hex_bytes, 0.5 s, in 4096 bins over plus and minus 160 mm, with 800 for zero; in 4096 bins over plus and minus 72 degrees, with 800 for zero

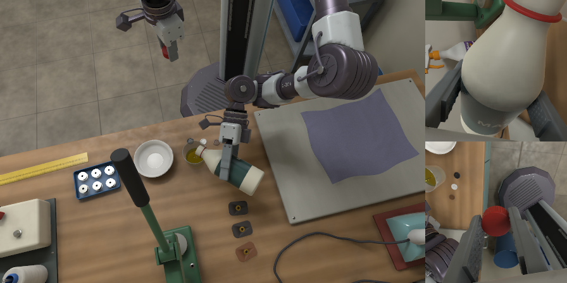R -111 570 465, 0 100 0, -55 0 84, 32. L 35 736 199, -13 47 -87, 27 86 42, 70. Camera 841, -1 93 37, 100 1 0

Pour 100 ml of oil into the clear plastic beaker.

800800800800800800D168058158097F18247D473B
